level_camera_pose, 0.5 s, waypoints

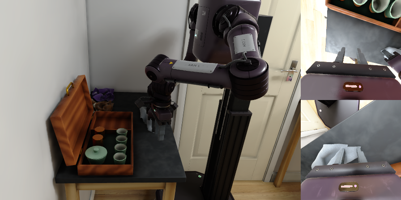R 61 584 965, 3 99 10, -32 11 -94, 36. L 64 493 763, 0 100 -1, -26 1 97, 36. Base. Camera 600, 3 41 91, 100 -6 0
R515646491503599510468511406036 L516623441500600499474501597036 B500500500

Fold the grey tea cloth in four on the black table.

R515647491502600505468505406036
